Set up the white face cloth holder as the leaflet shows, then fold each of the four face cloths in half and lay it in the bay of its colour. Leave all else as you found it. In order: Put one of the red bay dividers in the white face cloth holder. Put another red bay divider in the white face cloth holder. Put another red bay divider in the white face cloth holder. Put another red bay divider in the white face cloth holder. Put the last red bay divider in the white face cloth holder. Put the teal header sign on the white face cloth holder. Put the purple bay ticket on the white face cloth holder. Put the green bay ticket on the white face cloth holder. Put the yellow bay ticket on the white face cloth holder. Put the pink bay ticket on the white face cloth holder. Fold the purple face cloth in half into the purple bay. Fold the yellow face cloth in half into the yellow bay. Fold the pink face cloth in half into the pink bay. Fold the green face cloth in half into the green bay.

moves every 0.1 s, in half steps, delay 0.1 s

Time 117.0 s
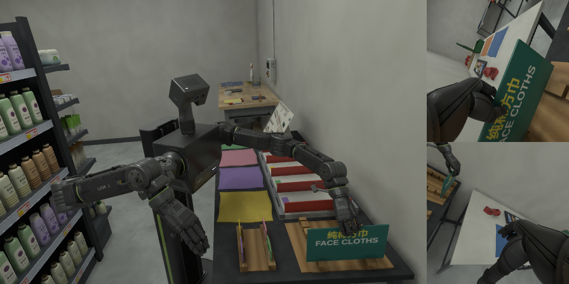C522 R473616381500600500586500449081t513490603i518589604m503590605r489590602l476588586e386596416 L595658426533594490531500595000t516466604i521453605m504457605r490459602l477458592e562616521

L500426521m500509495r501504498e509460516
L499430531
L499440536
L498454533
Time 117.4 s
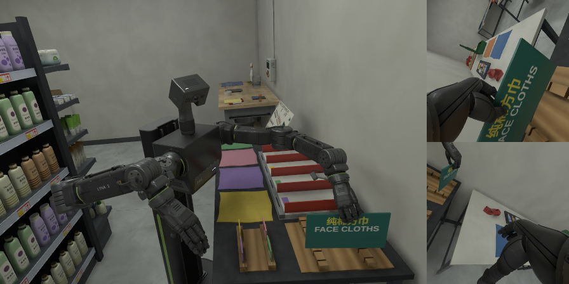C522 R473616381500600500586500449081t513490603i518589604m503590605r489590602l476588586e386597416 L595647429533594490531500595000t516466604i521454605m504457605r490459602l477458592e564610524

L498470524
hold
hold
Lt498471484
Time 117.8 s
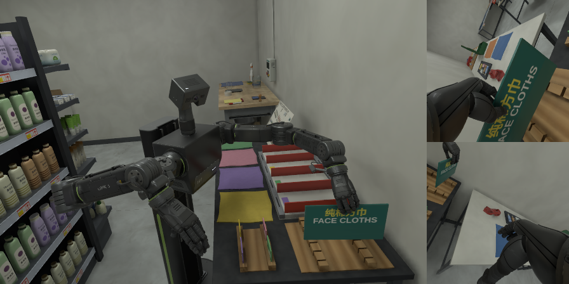C522 R473616381500600500586500449081t513490603i518589604m503590605r489590602l476588586e386597416 L595643433533594490531500595000t516466604i521454605m504457605r490459602l477458592e566607528

hold
hold
L500498521500494500500
L500498537500486500500
L502496563500476500500
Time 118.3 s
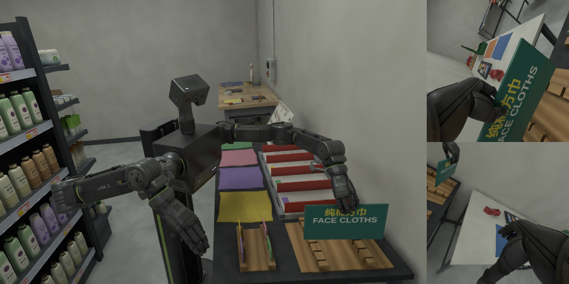C522 R473616381500600500586500449081t513490603i518589604m503590605r489590602l476588586e386597416 L595643433533594490530500595000t515466604i521454605m504457605r490459602l477458592e566607529

L502496583500468500500
L503496598501462498500t497471484i495517492m500508496r501505497e521472598
L502498604501458498500
L504498605503458499500
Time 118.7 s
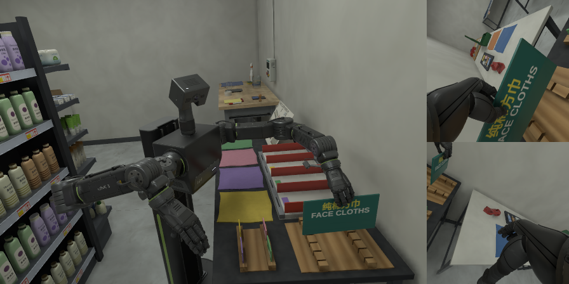C522 R473616381500600500586500449081t513490603i518589604m503590605r489590602l476588586e386597416 L596642444534594495515500599000t515466604i521454605m504456605r490459602l477458592e570604542

L506498606502458501500
L507498604502458501500
L507498607502456501500
L510498606502456501500
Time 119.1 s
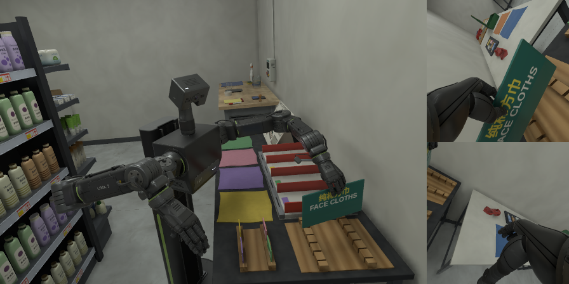C522 R473616381500600500586500449081t513490603i518589604m503590605r489590602l476588586e386597416 L597642461535594504491499600000t515466604i521454605m503457605r490459602l477458592e571601557

L512498607500456500500i496518491m501509495
L515498606500456500500e490494572
L517498605502458501500e487492568
L519498606502458501500t498472484i499518491r501503498
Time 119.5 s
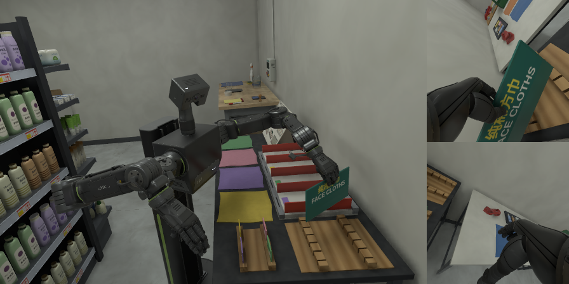C522 R473616381500600500586500449081t513490603i518589604m503590605r489590602l476588586e386597416 L598642478533594512468499595000t514466604i517453605m503457605r490460601l477458592e570601570

L522498606502458501500
L524498607502456501500r500501499
L525498608503456499500
L527500608503456499500
